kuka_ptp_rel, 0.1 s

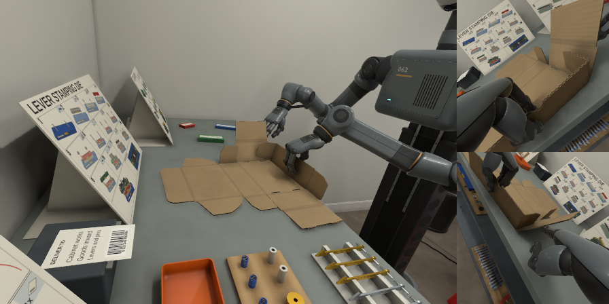R joints -3 35 -7 126 36 -78 2, 488 -266 55, -4 -3 -100, 92 40 -5, 51, tips 37 81 91, 34 145 94, 6 153 102, -22 144 97. L joints 26 17 -48 102 5 -76 52, 552 -26 38, 1 -10 -100, -99 15 -2, 0, tips 18 -32 122, 23 -47 124, 6 -45 122, -13 -47 121. Torso joints 643. Base. Camera 1037 574 369, -35 -86 -38, -94 33 11

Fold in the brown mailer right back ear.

R: PTP_REL {A1 1.21, A2 -0.44, A3 -1.31, A4 0.29, A5 -0.59, A6 -0.92, A7 0.45}
R: GRIP(52.8)
R: SET_index({index_x -0.1, index_y 0.4, index_z 1.7})
L: PTP_REL {A1 -0.04, A2 -0.02, A3 -0.07, A4 -0.20, A5 -0.06, A6 0.21, A7 0.03}
SET_torso({t1 1.3})
